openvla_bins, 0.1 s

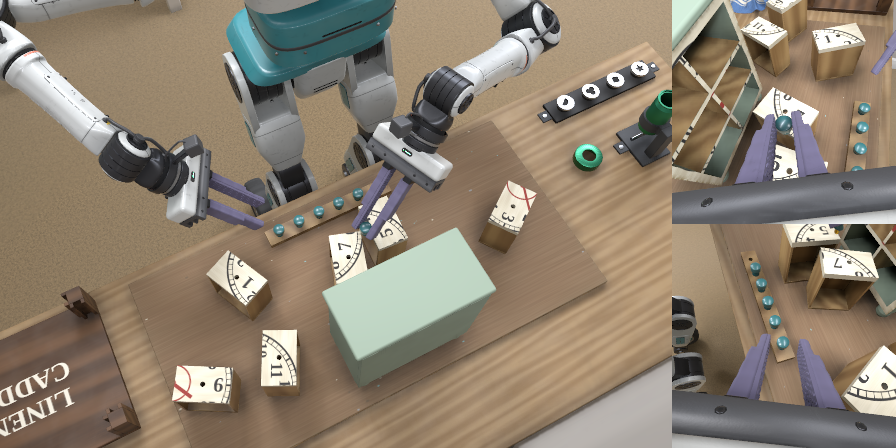R -145 -21 1150, 68 31 66, 2 90 -45, 35. L 51 4 1079, -46 79 40, -76 -59 28, 20. Base. Camera 1147, -1 -42 -91

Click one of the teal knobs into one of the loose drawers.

131 131 134 131 129 131 69 128 128 128 128 128 128 1 128 128 128
